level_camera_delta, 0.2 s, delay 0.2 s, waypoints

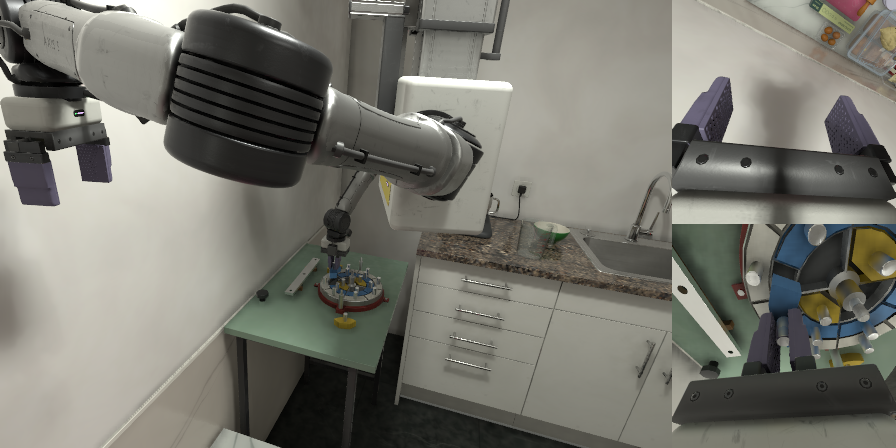R 31 647 1253, 0 100 0, 95 0 -30, 13. L -327 145 466, 0 100 0, -3 0 -100, 94. Base. Camera 1572, 2 36 93, 100 -6 0

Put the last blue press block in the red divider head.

R500510498500500500487 L500500500 B499500500
